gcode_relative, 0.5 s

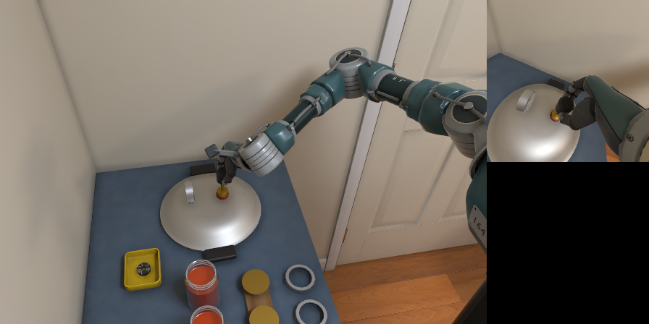R 494 -424 143, 29 -9 -95, -4 -100 8, 30, tips 15 24 124, 24 70 125, 6 69 125, -10 43 56, -22 42 51. Base. Camera 584 342 944, -13 -70 -70, -98 18 0

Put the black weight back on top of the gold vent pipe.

G91 G1 X4.1 Y-0.2 Z-9.8 A0.1 B0.4 C-0.1 S15.6
